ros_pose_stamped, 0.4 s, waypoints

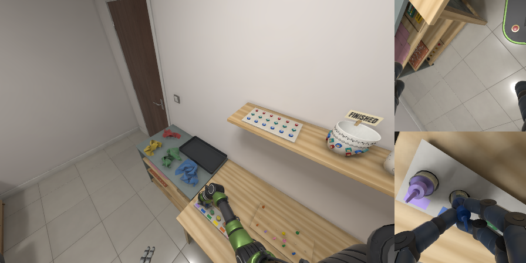R 481 -76 858, -1 -9 -100, -13 -99 9, 0, tips 0 -10 144, 12 12 147, -12 2 144. L 167 212 1011, 48 -5 -88, -87 8 -48, 126, tips 0 75 145, 12 -74 147, -12 -74 147. Base. Camera 117 -3 1845, 76 -3 -65, -4 -100 0
right_pose: {position: {x: 0.4810, y: -0.0760, z: 0.8577}, orientation: {x: 0.997, y: -0.065, z: -0.005, w: 0.043}}
right_gripper: {position: 0.0004}
right_thumb: {thumb_x: 0.0000, thumb_y: -0.0103, thumb_z: 0.1439}
right_index: {index_x: 0.0115, index_y: 0.0124, index_z: 0.1468}
right_middle: {middle_x: -0.0115, middle_y: 0.0020, middle_z: 0.1443}
left_pose: {position: {x: 0.1670, y: 0.2120, z: 1.0112}, orientation: {x: -0.654, y: 0.715, z: -0.184, w: 0.166}}
left_gripper: {position: 0.1261}
left_thumb: {thumb_x: 0.0000, thumb_y: 0.0752, thumb_z: 0.1454}
left_index: {index_x: 0.0115, index_y: -0.0741, index_z: 0.1465}
left_middle: {middle_x: -0.0115, middle_y: -0.0741, middle_z: 0.1465}
base: {forward: 0.0000, left: 0.0000, turn_left: 0.000}

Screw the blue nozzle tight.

right_pose: {position: {x: 0.4810, y: -0.0760, z: 0.8597}, orientation: {x: 0.997, y: -0.064, z: -0.002, w: 0.041}}
right_gripper: {position: 0.0026}
right_thumb: {thumb_x: 0.0000, thumb_y: -0.0122, thumb_z: 0.1442}
right_index: {index_x: 0.0115, index_y: 0.0141, index_z: 0.1468}
right_middle: {middle_x: -0.0115, middle_y: 0.0037, middle_z: 0.1447}
left_pose: {position: {x: 0.1661, y: 0.2115, z: 1.0114}, orientation: {x: -0.654, y: 0.715, z: -0.184, w: 0.166}}
base: {forward: 0.0000, left: 0.0001, turn_left: 0.000}
